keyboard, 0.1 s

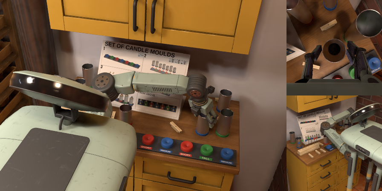R 288 936 1096, 29 90 32, 74 0 -68, 74. Camera 1017, 2 60 80, 100 -3 0

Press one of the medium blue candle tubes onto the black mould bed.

> f1
